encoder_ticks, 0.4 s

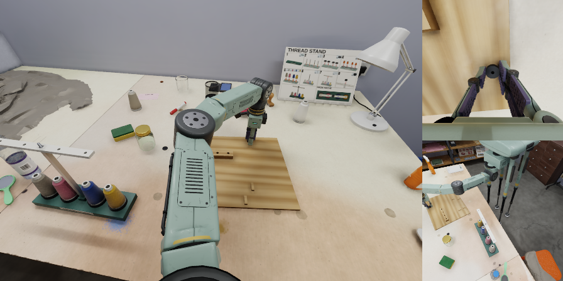R joints -2 95 100 55 80 85 -124, 835 -283 780, 0 0 -100, 95 -31 0, 26. Torso joints 610. Base. Camera 238 -12 1346, 73 -11 -67, -15 -99 0
2024,3126,3182,2672,2964,3014,641,26,610,0,0,2048

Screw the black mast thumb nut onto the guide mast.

1994,3151,3171,2711,2952,3030,622,0,610,0,0,2048
